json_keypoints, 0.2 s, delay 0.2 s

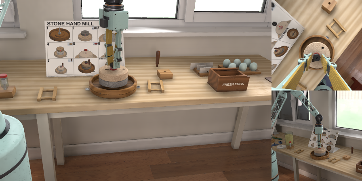R 463 -477 140, 0 0 -100, -88 -48 0, 43. Base. Camera -761 -343 586, 88 -18 -43, -18 -98 4
{"arm": {"points": [463.6, -477.1, 259.9, 490.9, -462.0, 139.9, 435.6, -492.3, 140.0]}, "base": [0.0, 0.0, 0.000]}

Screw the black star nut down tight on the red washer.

{"arm": {"points": [463.6, -477.2, 259.9, 483.6, -466.3, 139.9, 443.0, -488.2, 140.0]}, "base": [0.0, -0.1, 0.000]}
